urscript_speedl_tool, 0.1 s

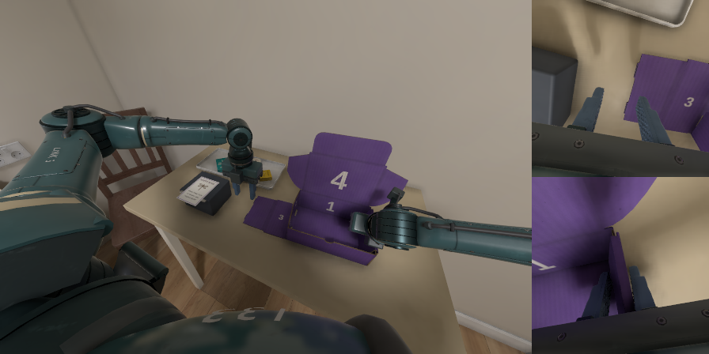R 287 440 304, 25 80 55, 93 -3 -36, 26. L -68 407 412, 0 100 0, 93 -1 -37, 45. Base. Camera 468, 0 64 77, 100 0 0

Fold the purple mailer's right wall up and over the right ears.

speedl(in_tool([0.000, 0.000, 0.000, 0.00, 0.00, 0.00]), a=5) # right
rq_move(198) # right
speedl(in_tool([0.000, 0.000, 0.000, 0.00, 0.00, 0.00]), a=5) # left
rq_move(152) # left
set_base([0.000, 0.000, 0.00])
